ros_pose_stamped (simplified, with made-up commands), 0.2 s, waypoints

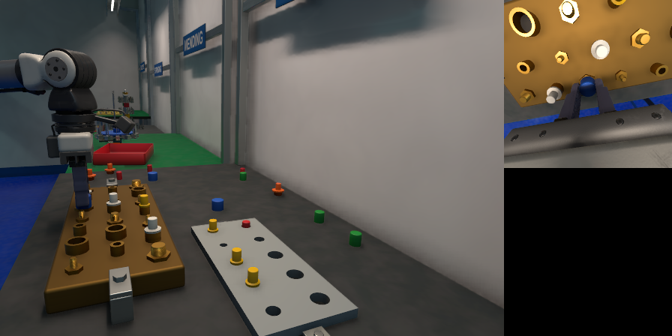R 600 195 58, 1 -1 -100, -4 -100 1, 25. Base. Camera 623 -459 256, 43 87 -23, 90 -44 3
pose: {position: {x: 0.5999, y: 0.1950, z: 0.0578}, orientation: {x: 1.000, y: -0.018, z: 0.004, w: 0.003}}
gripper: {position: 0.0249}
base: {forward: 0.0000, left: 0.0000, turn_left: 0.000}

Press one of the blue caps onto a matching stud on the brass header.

pose: {position: {x: 0.5998, y: 0.1941, z: 0.0577}, orientation: {x: 1.000, y: -0.018, z: 0.003, w: 0.004}}
gripper: {position: 0.0389}
